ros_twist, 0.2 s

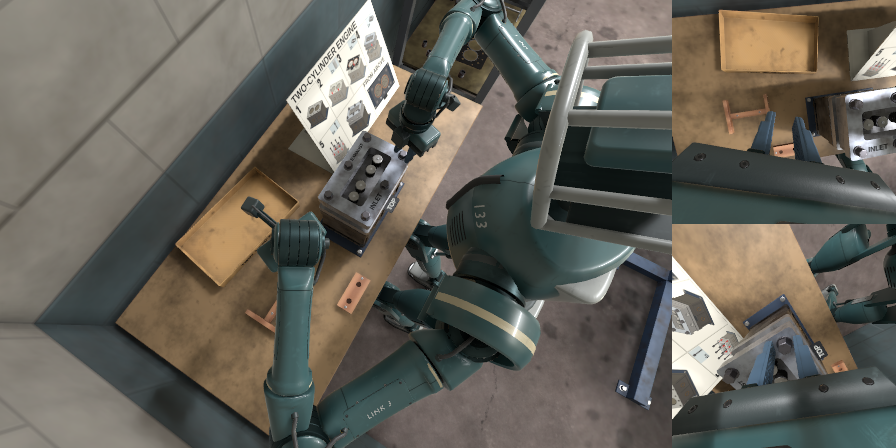R 305 -92 221, 0 0 -100, -94 34 0, 26. L 403 243 281, 32 -13 -94, -36 -93 0, 25. Base. Camera 230 339 898, 17 -27 -95, -86 -52 -1

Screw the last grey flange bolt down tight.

right_twist: {linear: {x: 0.000, y: 0.000, z: 0.000}, angular: {x: 0.00, y: 0.00, z: -0.33}}
right_gripper: {position: 0.000}
left_twist: {linear: {x: 0.000, y: 0.000, z: 0.000}, angular: {x: 0.00, y: 0.00, z: 0.00}}
left_gripper: {position: 0.025}
cmd_vel: {linear: {x: 0.000, y: 0.000}, angular: {z: 0.00}}
